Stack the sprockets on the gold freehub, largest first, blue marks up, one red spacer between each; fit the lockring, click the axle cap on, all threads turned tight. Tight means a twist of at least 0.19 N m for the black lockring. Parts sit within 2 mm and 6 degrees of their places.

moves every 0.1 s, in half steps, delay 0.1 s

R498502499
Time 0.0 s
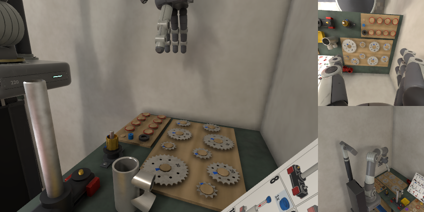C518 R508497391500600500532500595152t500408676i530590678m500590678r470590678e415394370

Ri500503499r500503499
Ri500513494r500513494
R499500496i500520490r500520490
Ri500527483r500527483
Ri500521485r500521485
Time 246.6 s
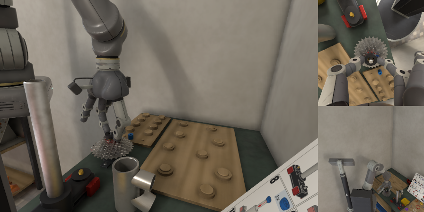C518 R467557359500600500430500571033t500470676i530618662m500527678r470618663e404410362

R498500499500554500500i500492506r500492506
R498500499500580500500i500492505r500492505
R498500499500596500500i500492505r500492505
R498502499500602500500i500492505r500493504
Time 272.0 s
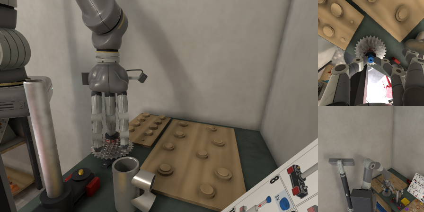C518 R467553359500600499525499403015t500479676i530594676m500518678r470594676e403409374

Rt500497500
Ri500507497m500503500r500507497
Rt500499500i500515492r500515492
R498500499i500521488r500522488
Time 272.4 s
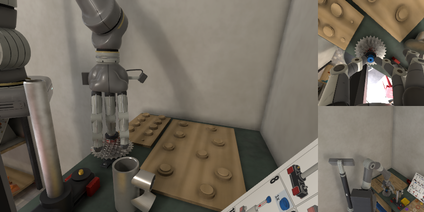C518 R467553359500600499525499403021t500476676i530598674m500521678r470598674e403408374

R497494501i500519488m500501500r500519488
R497488501i500515490r500514490
R497484505i500509493
R495484509
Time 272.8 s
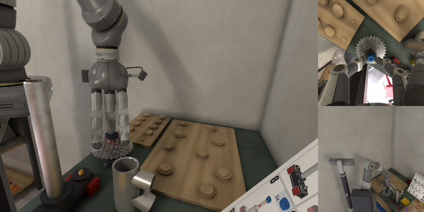C518 R467551359500600499525499403022t500476676i530621660m500522678r470619662e401408375

R494490515r500504496
R492496519i500501499
R493502517i500501499r500503497
R496504512r500503497
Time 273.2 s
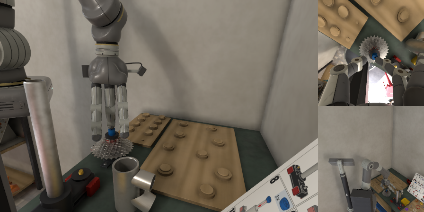C518 R466549363500600499525499403023t500476676i530624658m500522678r470621660e398407376

R497506505503500499500
R497508501
R496510498500500500500r500503497
R498512499
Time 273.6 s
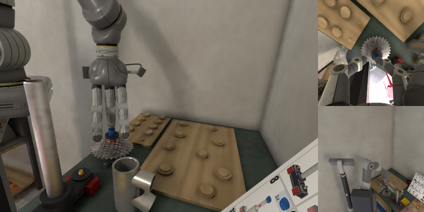C518 R466550364500600500525500403022t500476676i530625657m500521678r470620661e398407376

R498514499
R498518499m500502501r500503497
R497520501m500503502
R496522503m500505504r500503497
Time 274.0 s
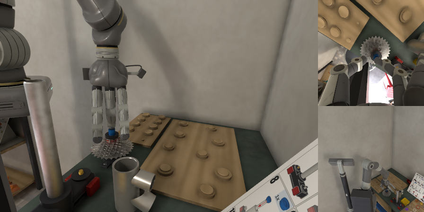C518 R466551363500600499525499403020t500476676i530625657m500519675r470619662e399408376

Rr500506494
R496520503m500507506
Rm500508506
Rm500509507
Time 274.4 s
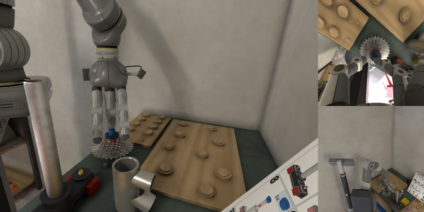C518 R466551363501600498525498403019t500476676i530625657m500518675r470619662e400408376

R495520504
R495520504m500510507
R495514504m500511507
R496508503m500512507
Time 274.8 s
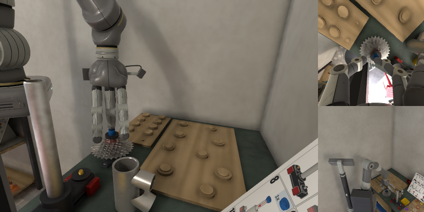C518 R466550363501600498525498403019t500476676i530625657m500519676r470619662e399408376

R497502501m500512506
R498496495t500498500m500513505
R501498485m500513503
R502500479m500510501
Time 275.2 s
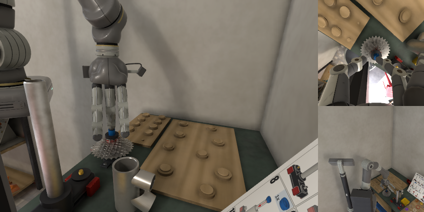C518 R466549363500600499526499403029t500475676i530625657m500527682r470619662e398408376

R504504480m500498498
R502508483m500493496
R501514489m500492497
R498516495m500495498
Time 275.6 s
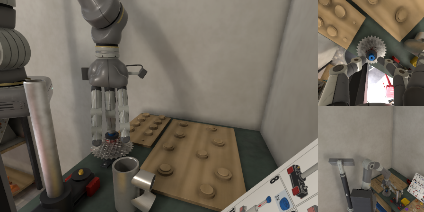C518 R467550359500600500526500403030t500474676i530625657m500527679r470619662e400408375

R497516496
R498516499
R498510499
hold
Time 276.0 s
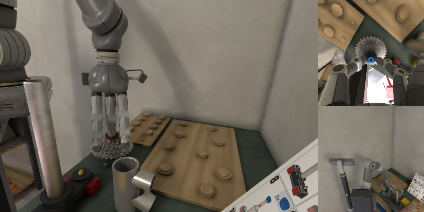C518 R467553359500600500525500403027t500474676i530625657m500524678r470619662e403409375

hold
Rt500505500m500494500
hold
Rt500505500m500494500
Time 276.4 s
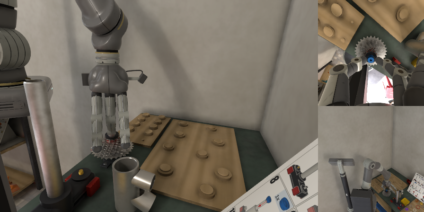C518 R467553359500600500525500403022t500476676i530625657m500521678r470619662e403409375

Rt500505500m500495500
Rt500501499m500498499
Rt500503499i500498502m500494498r500504496
Rt500506498i500493506m500490496r500501499
Rt500507497i500493506m500488495r500496503
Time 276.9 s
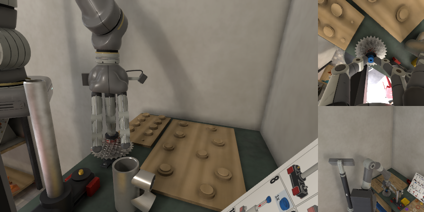C518 R467553359500600500526500403014t500479676i530624658m500517678r470618663e403409375

Ri500492506r500494504
R498500499t500507498i500492506m500488496r500495504
R498498499t500507498i500492506r500498501
R498496499i500492505
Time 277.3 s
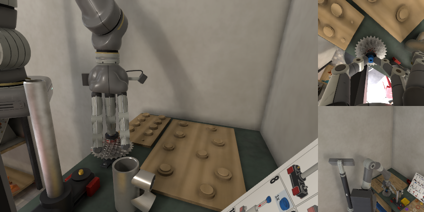C518 R467553359500600500525500403013t500480675i530614666m500516678r470608670e403409374

Ri500492505r500500499
Ri500492505
Ri500492505
hold
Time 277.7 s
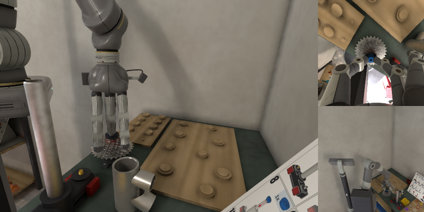C518 R467553359500600500526500403013t500480676i530604672m500516678r470603674e403409375

hold
Rt500504499i500500499m500494498r500503498
Rt500499500i500503498m500499500r500501500
Rt500498500m500501500
Rt500497500i500502499m500503500
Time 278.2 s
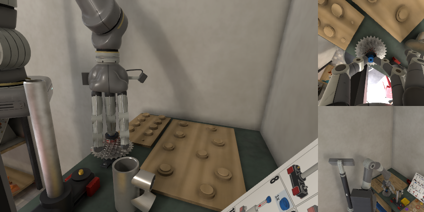C518 R467553359500600500526500403015t500479676i530601673m500517679r470602674e403408375

Rt500496500m500504500
Rt500493500i500507496m500508500r500507496
Ri500514491m500507499r500513491
Ri500516489r500515489
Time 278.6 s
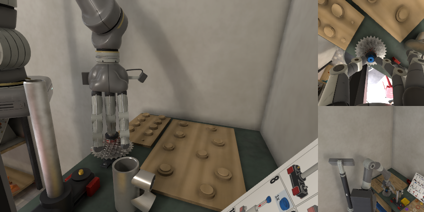C518 R467553359500600500526500403026t500474676i530606671m500523679r470606671e403408375

Ri500514490r500514489
Ri500509493m500501500r500510492
R498492499i500505495r500506495
R498478499i500503497r500503497
